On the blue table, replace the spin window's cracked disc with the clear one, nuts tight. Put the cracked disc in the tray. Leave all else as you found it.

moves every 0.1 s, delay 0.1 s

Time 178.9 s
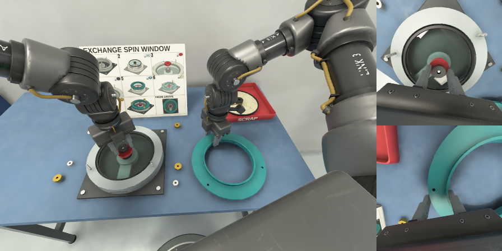C548 R522623342499600502547502412045e576523347 L445615325500600500579500561039e411506287

R500479499e501484494 L499499500500455500500
R500479499e502485494 L500500499500443500500
R500478499e503486494 L500500499500440500500
R500479499e502486494 L499500499500441500500
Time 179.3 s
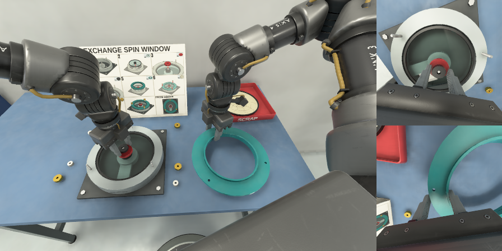C548 R523615343499600501546502411044e578518345 L445615325500600500529500596039e408510288

R500479498e503488494 L499499500500440500500
R500483499e501490495 L500500500500440500500
R500488499e500492496 L500500500500440500500
R500493499e499495498 L500500499499441500500
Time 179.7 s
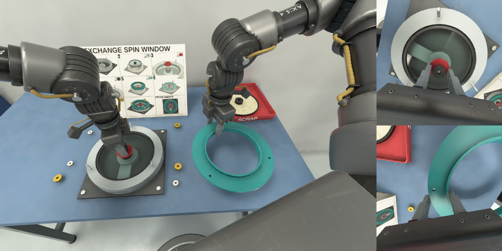C548 R522608343499600502546502411044e579514343 L445615325500600500447500585039e404514289

Re499498499 L500500499499441500500
R500498499497500499500 L500500499500440501500
R500498499 L500500500500440501500
R500498499497500498500 L500500500500440500500
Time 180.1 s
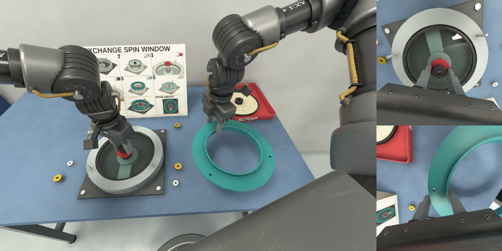C548 R522607343499600501547501411044e579513342 L445615325500600500402500519039e401519290

L500500499500440500500e494509501
L499500499500441500500
L500499500500441501500
L500500500499440500500
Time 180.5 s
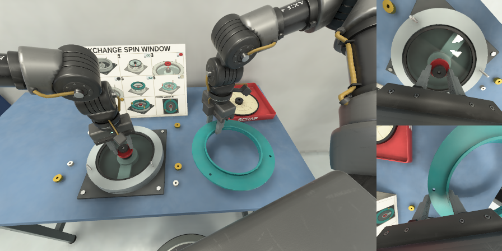C548 R522607343500600500547500411044e579513342 L445615325500600500421500439039e399523290

L501500499499441500500e500500500
L500500499500440500500
L500499499500441501500e502500501
R501497498 L500500499500440500500e501498500
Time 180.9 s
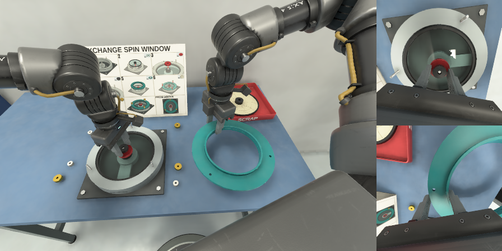C548 R522607343500600500547500411044e579513342 L445615324500600500492500400039e398524291

L500500500500441500500
L500500500500440500500e500501500
L499500500499440500500e502498500
L500499499499440500500
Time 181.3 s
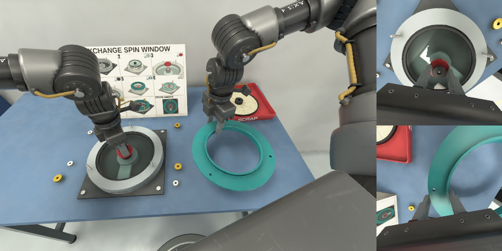C548 R522607343500600500547500412044e579513342 L445615325500600500569500427039e399524291

L500499499500444500500
L500500499500464500500e499505501
L499500499500485500500
hold
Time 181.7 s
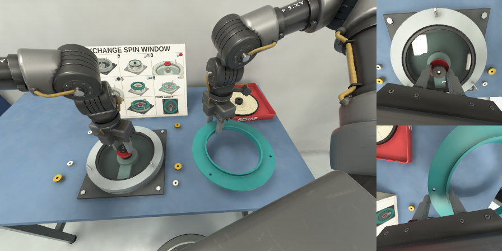C548 R522607343500600500547500411044e579513342 L445615325500600500598500482039e398525291

L500500499500500500461
hold
hold
hold
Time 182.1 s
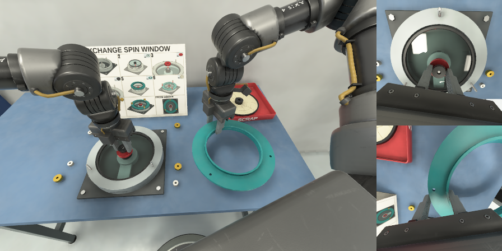C548 R522607343500600500547500411044e579513342 L445615325500600500599500483029e398525291

L500500500500504500500
L500500500500524500500
L500500500500545500500
R500498499 L500500500500557500500e506489499
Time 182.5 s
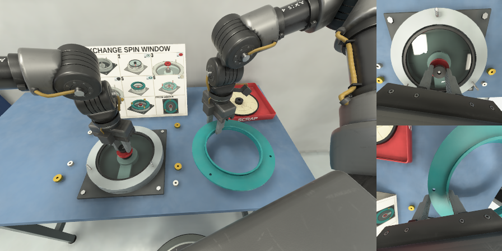C548 R522607343500600501547501411044e579513343 L445615325500600499593500462029e399524291

L500500500500559500500
L500500500500559500500
L500500500500559499500e505489498
L500500500500560499500
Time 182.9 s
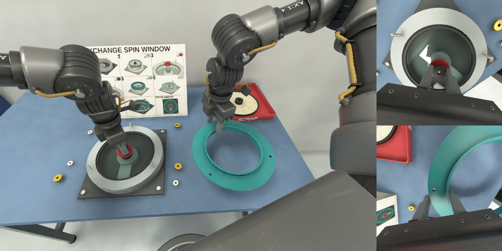C548 R522607343500600501547501411044e579513343 L445615325500600499536499407029e401519290

L500500500500560499500
L500500500500560499500
L500500500500560499500e507488497
L500500500500560499500
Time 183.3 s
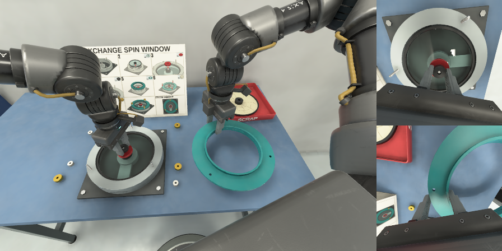C548 R522607343500600501547501411044e579513343 L445615325500600499454499411029e404515290

L500500500500560499500
L500500500500560499500e506488497
L500500500500560499500
L500500500500560499500
